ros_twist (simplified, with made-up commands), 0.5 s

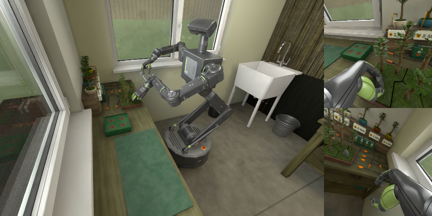R 326 -446 136, 7 13 -99, 96 -29 3, 35, tips 15 22 124, 24 72 125, 6 72 126, -10 40 66, -21 39 59. L 524 -108 66, 32 -41 -85, -78 -62 0, 19, tips 15 -28 124, 23 -61 125, 7 -65 125, -10 -43 56, -22 -41 51. Base. Camera 703 939 707, -31 -76 -58, -93 36 3

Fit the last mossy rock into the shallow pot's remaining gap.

right_twist: {linear: {x: 0.000, y: 0.000, z: 0.000}, angular: {x: 0.00, y: 0.00, z: 0.00}}
right_gripper: {position: 0.035}
right_thumb: {thumb_x: 0.000, thumb_y: 0.000, thumb_z: 0.000}
right_index: {index_x: 0.000, index_y: 0.000, index_z: 0.000}
right_middle: {middle_x: 0.000, middle_y: 0.000, middle_z: 0.000}
right_ring: {ring_x: 0.000, ring_y: 0.000, ring_z: 0.000}
right_little: {little_x: 0.000, little_y: 0.000, little_z: 0.000}
left_twist: {linear: {x: 0.002, y: -0.004, z: -0.014}, angular: {x: 0.00, y: 0.00, z: 0.00}}
left_gripper: {position: 0.005}
left_thumb: {thumb_x: 0.000, thumb_y: 0.000, thumb_z: 0.000}
left_index: {index_x: 0.000, index_y: 0.000, index_z: 0.000}
left_middle: {middle_x: 0.000, middle_y: 0.000, middle_z: 0.000}
left_ring: {ring_x: 0.000, ring_y: 0.000, ring_z: 0.000}
left_little: {little_x: 0.000, little_y: 0.000, little_z: 0.000}
cmd_vel: {linear: {x: 0.000, y: 0.000}, angular: {z: 0.000}}
